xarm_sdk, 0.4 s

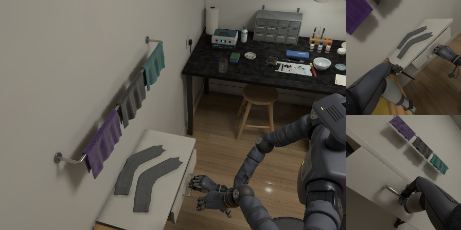R 625 6 46, 88 0 -47, 47 3 88, 0, tips 16 42 123, 20 52 124, 6 50 124, -12 55 122, -28 54 110. L 441 260 327, 0 0 -100, -99 16 0, 96, tips 15 12 123, 21 -106 124, 4 -106 125, -13 -107 122, -28 -104 102. Base. Camera 321 918 1458, 28 -68 -68, -94 -33 -6
right.set_servo_cartesian([624.6, 6.1, 45.9, 117.8, 1.4, 90.9])
right.set_gripper_position(0)
right.move_thumb(15.8, 41.8, 122.9)
right.move_index(19.7, 52.0, 124.1)
right.move_middle(5.9, 50.1, 124.3)
right.move_ring(-12.1, 55.0, 121.6)
right.move_little(-27.8, 54.1, 109.6)
left.set_servo_cartesian([440.9, 259.9, 327.1, 180.0, -0.1, -99.5])
left.set_gripper_position(850)
left.move_thumb(15.0, 12.0, 123.1)
left.move_index(21.1, -105.7, 124.2)
left.move_middle(4.0, -106.2, 125.3)
left.move_ring(-12.6, -106.9, 121.5)
left.move_little(-28.2, -104.4, 102.2)
base.move(0.0, 0.0, 0.0)

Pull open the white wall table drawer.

right.set_servo_cartesian([596.1, 6.7, 47.7, 117.6, 0.3, 91.2])
right.set_gripper_position(2)
right.move_thumb(21.2, 78.4, 99.9)
right.move_index(19.8, 32.2, 113.6)
right.move_middle(5.1, 40.0, 118.3)
right.move_ring(-11.7, 49.0, 118.8)
right.move_little(-27.4, 50.5, 108.6)
left.set_servo_cartesian([439.5, 259.5, 327.9, 180.1, 0.0, -99.5])
base.move(-0.1, 0.0, 0.0)
